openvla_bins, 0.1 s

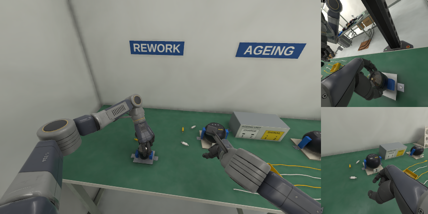R 193 182 512, -35 48 80, 75 -37 55, 14, tips 15 26 125, 15 67 125, 6 43 75, -10 40 67, -22 39 60. L -85 206 632, 0 83 55, -51 -47 72, 53, tips 15 -12 125, 24 -79 126, 6 -80 125, -10 -40 65, -21 -39 58. Base. Camera 1376, 0 -83 -56

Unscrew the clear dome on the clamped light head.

128 128 128 128 128 128 38 128 128 128 128 128 128 128 128 128 128 128 128 128 128 128 128 128 128 129 117 121 98 128 127 128 128 129 128 128 130 128 128 128 127 128 128 127 128 128 128
